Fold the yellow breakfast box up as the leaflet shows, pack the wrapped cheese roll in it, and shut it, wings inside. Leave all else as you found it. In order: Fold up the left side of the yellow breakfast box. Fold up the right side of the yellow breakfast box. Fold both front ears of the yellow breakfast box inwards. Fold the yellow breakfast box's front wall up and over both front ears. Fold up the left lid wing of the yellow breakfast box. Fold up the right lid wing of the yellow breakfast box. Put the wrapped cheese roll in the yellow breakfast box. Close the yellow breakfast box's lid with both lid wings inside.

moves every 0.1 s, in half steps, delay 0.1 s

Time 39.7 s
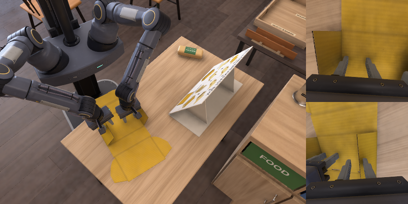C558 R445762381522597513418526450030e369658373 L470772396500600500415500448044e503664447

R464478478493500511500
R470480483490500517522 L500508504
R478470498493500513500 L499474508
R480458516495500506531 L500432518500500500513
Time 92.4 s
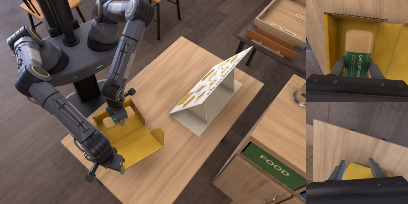C558 R460740322513599495407514535060e396667377 L459755386500600500552500415056e486649442

hold
L498526502498502500500e507520491
L498552502498504500500
L500558502
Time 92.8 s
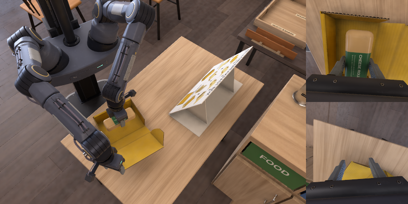C558 R461740322513599495407514535060e396667377 L459763386500600500551500414056e487653440

L500550502
L500540502
L500528502500500500520
L500512502
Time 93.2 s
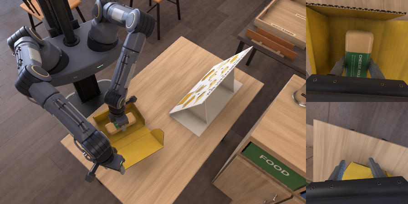C558 R460740322513599495407514535060e396667377 L459771386500600500551500414056e487659437

hold
hold
L500500502
hold
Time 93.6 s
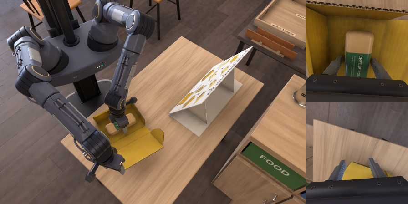C558 R460740322513599495407514535060e396667377 L459771386500600500551500414076e487659437

L500496502
L500488502
L498478502500500500484
L500456502
L506434499498502500500
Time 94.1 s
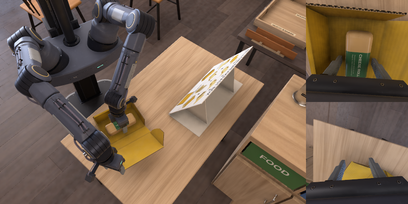C558 R460740322513599495407514535060e396667377 L459766386500600500551500414076e487656439

L526428487498510500500
L547430475496518500500
R500498502 L570440463494522497500
L583448456494528497500
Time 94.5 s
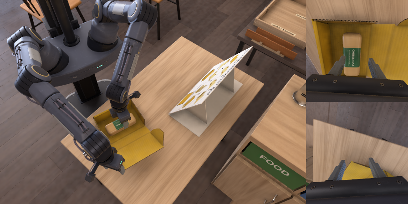C558 R460740322513599495407514535060e396667377 L467753382500600497542497409060e491650445

L587454453494530499500
L590454451494530499500
L590460451494530497500
L590464451492532497500
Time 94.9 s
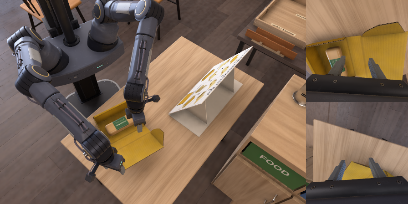C558 R461740322513599495407514535060e396667377 L487743371500600493521493403060e497655447

L590468451492532497500
L590474451492530497500
L575486458494526497500
L562500466494522497500
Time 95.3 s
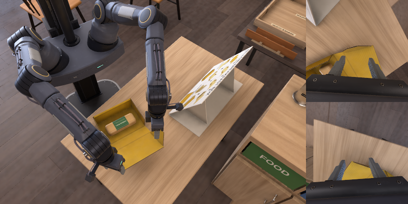C558 R461740322513599495407514535060e396667377 L506736360499599488498488401060e498665443

L543512476496516498500
L528518485496510498500
L513512493
hold
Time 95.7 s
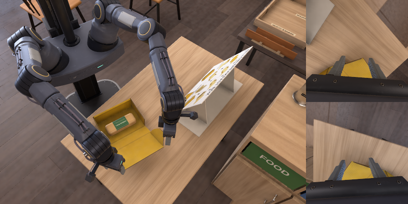C558 R461740322513599495407514535060e396667377 L515740354498599486487485402060e497672439

L498498502500500500500
hold
hold
hold
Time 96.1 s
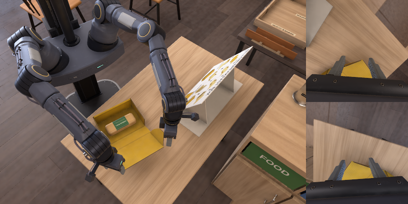C558 R461740322513599495407514535060e396667377 L515740354498599486487486402060e497672439

hold
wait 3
R496536502500502500500 L496536502
R496572502 L496572502
R497574506500502500500 L492574501e505546490
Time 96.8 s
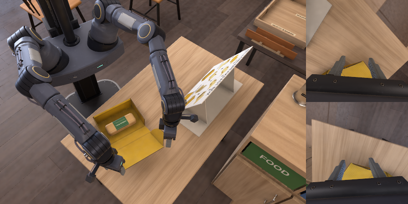C558 R460748322513599495408514536060e396671376 L515748354498599486487486402060e497676438

R503544512 L486544503
R509504529 L471504507
R513468546 L455468509
R508440557498498500500 L444442518500502500500
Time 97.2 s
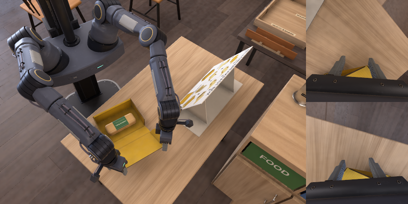C558 R462750327513599495408514536060e396668377 L509750355498599486487486402060e499674439

R501432564500494500500 L441432530500504500500
R493436566500490498500 L446434541498510500500
R483446565500484496500 L451444545498516502500
R479458564499476494500 L453458547496524504500
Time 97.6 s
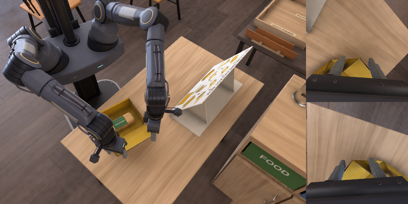C558 R461737341515599495406516529061e388651382 L498737363498599485480485403060e501659448

R479470564499470492500 L453470547492530503500
R477480568501468488500 L452480551489532505500
R475486570501468486500 L450488555489532507500e530480557
R470496573501470488497 L449496561489530507500
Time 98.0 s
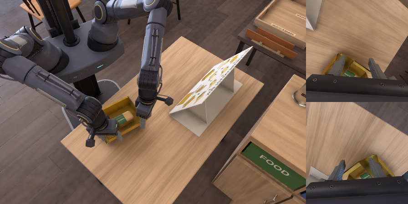C558 R455733355523597498403523507061e376641384 L488733375491597479459478412061e506651460

R466504577501472490509 L449502565489528507500
R461512580501474490500 L448510571491526507500
R461518580501474490500 L448518571493524507500
R469526569503476488500 L456528560493524509500
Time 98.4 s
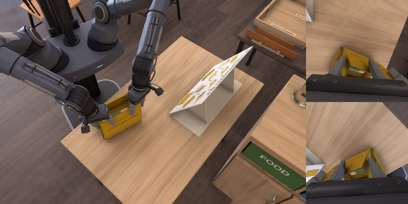C558 R447735371529596503405530487061e366636387 L478735390483596476443471423060e510646472

R477530552503478490500 L465530545493522507500
R487522529503486494500 L479520524495514506500
hold
hold
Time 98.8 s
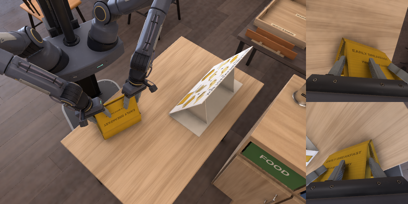C558 R443739378533594508409534478061e362637386 L473739396477594475436466431060e512648476

hold
R495516514500492498500 L489514511500508500500
R489530527500484498500 L482528522500516500500
R489534529500482500500 L481534524498518502500
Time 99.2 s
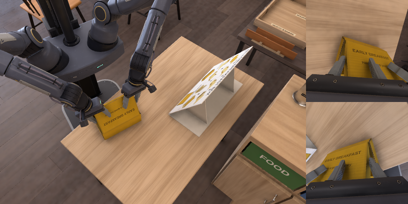C558 R441743382533594510411534471061e362638384 L471743399476594477431466436061e513649476

R489532527500482500500 L482532520498518502500
R490530523500484500500 L484532518500516500500
R490528519500486500500 L488528517500514498500
R487520509497488506500 L498520518505512494500
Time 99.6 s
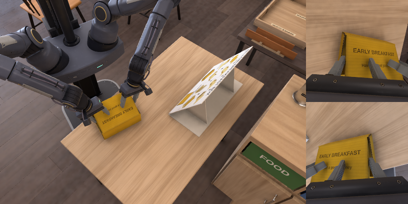C558 R439749386531594513414534462061e362641382 L469749403473594479425466443061e515653475

R482514498495490514500 L510514517509510487500
R482518496490490521500 L513518513514510479500
R484524498485490527500 L507522513517510476500
R488522503485492525500 L503522510514508477500e477500455
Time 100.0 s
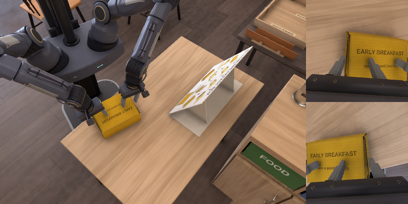C558 R436753386516598509414518453060e370641383 L470753406485598490417482447060e511651468

R491520507488492521500 L499520510512508479500e478504460
R493518507493494513500 L497518510508506485500
R495514508495498508500 L495514508503502492500
hold
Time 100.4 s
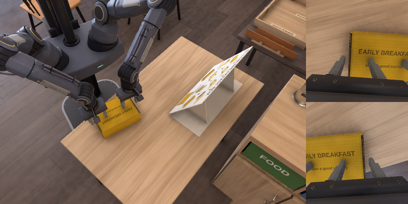C558 R435757387505600503414506449060e378641385 L470757408496600497414495449060e507652462

L498500504
R498488502 L498488502
R496472502500500500516 L500472502500500500516
R488448495 L509448507
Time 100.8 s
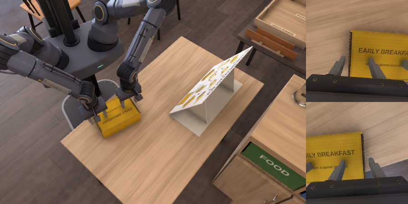C558 R434754387505600503414505449060e377639386 L470754408496600497414495449060e507650463

R479426490500500500540 L519426514500500500540
R468414483 L530412521
R462414480500500500540 L536414524502500500526
R468430483500500500533 L530430521
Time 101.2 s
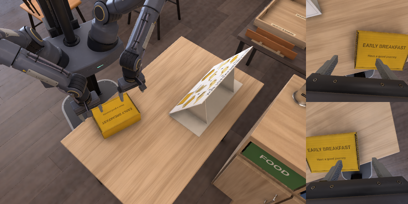C558 R428737383505600502414505449091e364631392 L476737412496600497414495449110e506640476

R477448488 L521448514500500500500
R486472495 L511472507
hold
hold
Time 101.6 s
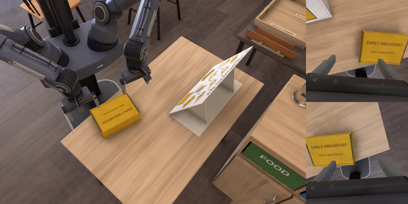C558 R425730382505600502414505449110e359628395 L479730414496600497414495449110e505637482

hold
hold
hold
hold
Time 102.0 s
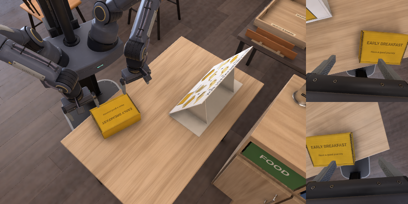C558 R425730382505600502414505449110e359628395 L479730414496600497414495449110e506637481

hold
hold
hold
hold
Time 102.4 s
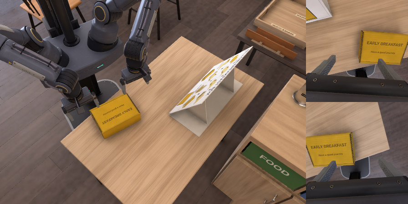C558 R425730382505600502414505449110e359628395 L479730414496600497414495449110e506637481

done
